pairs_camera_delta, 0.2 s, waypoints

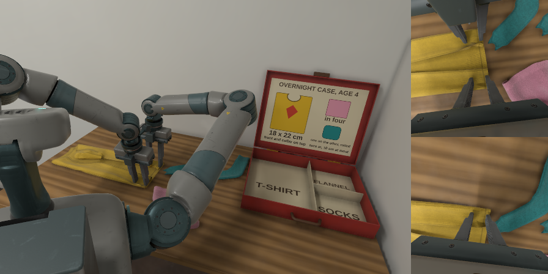R -212 109 1100, -6 88 47, 96 18 -22, 35. L -246 165 990, 0 77 64, 96 19 -22, 35. Base. Camera 651, 6 -88 -48

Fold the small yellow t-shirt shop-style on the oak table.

R: position x=-5 y=+0 z=+2 rotation rx=+0.1 ry=+0.0 rz=+0.0 grip=-15 | L: position x=-5 y=+1 z=+2 rotation rx=+0.0 ry=+0.2 rz=+0.0 grip=-14 | base forward=+0 left=+0 turn_left=+0.0
